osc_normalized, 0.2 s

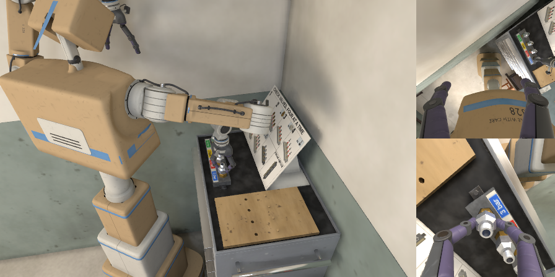R 251 -375 65, 0 0 -100, 9 100 0, 30, tips 0 -23 146, 0 24 146. L 296 60 535, 0 0 -100, 0 -100 0, 126, tips 0 75 146, 0 -74 147. Base. Camera -552 -729 941, 69 36 -63, 42 -91 -6

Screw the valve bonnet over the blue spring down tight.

[0.004, -0.001, 0.004, -0.003, 0.003, -0.698, 0.77, 0.000, 0.000, 0.000, 0.000, 0.000, 0.000, 0.000, 0.000, 0.000, 0.000, 0.000, 0.000, -1.00, 0.000, 0.000, 0.000, 0.000, 0.000, 0.000, 0.000, 0.000, 0.000]
